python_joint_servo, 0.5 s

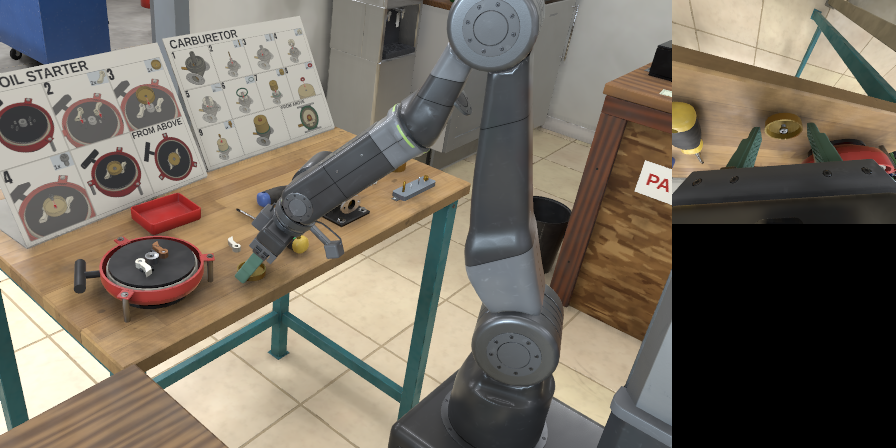R joints -23 22 113 1 13 -1, 500 116 22, 48 21 -85, -39 92 0, 61. Torso joints 385. Base. Camera -216 750 669, 56 -66 -50, -73 -68 8
arm.servo_j([-0.399, 0.382, 1.973, 0.011, 0.235, -0.013])
arm.gripper.move(0.061)
torso.move(0.385)
base.move(0.000, 0.000, 0.000)

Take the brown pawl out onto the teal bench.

arm.servo_j([-0.401, 0.358, 1.962, 0.006, 0.269, -0.006])
arm.gripper.move(0.062)
